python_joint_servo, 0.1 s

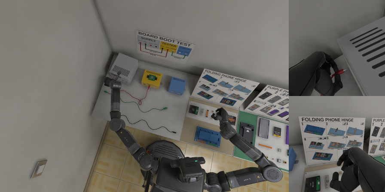R joints 140 52 -113 121 -107 67 -66, 524 -163 219, 25 43 -87, 87 -50 0, 9, tips 18 30 106, 18 64 108, 6 43 74, -10 40 66, -21 39 60. L joints 84 59 -66 43 -134 64 -102, 604 699 31, 28 -3 -96, -12 -99 0, 0, tips 18 -36 106, 20 -55 108, 7 -45 62, -10 -43 56, -22 -42 51. Torso joints 183. Base. Camera 191 282 1416, 25 7 -97, 28 -96 0
right.servo_j([2.449, 0.906, -1.975, 2.114, -1.864, 1.161, -1.150])
right.gripper.move(0.009)
right.move_thumb(0.018, 0.030, 0.106)
right.move_index(0.018, 0.064, 0.108)
right.move_middle(0.006, 0.043, 0.074)
right.move_ring(-0.010, 0.040, 0.066)
right.move_little(-0.021, 0.039, 0.060)
left.servo_j([1.462, 1.022, -1.145, 0.753, -2.341, 1.125, -1.782])
left.gripper.move(0.000)
left.move_thumb(0.018, -0.036, 0.106)
left.move_index(0.020, -0.055, 0.108)
left.move_middle(0.007, -0.045, 0.062)
left.move_ring(-0.010, -0.043, 0.056)
left.move_little(-0.022, -0.042, 0.051)
torso.move(0.183)
base.move(0.000, 0.000, 0.000)

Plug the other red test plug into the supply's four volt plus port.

right.servo_j([2.449, 0.906, -1.976, 2.113, -1.864, 1.160, -1.151])
right.move_thumb(0.017, 0.030, 0.106)
right.move_middle(0.006, 0.043, 0.073)
right.move_ring(-0.010, 0.041, 0.066)
left.servo_j([1.466, 1.011, -1.145, 0.730, -2.342, 1.116, -1.791])
left.move_thumb(0.019, -0.046, 0.101)
left.move_index(0.021, -0.045, 0.102)
left.move_ring(-0.010, -0.043, 0.055)
left.move_little(-0.021, -0.042, 0.051)
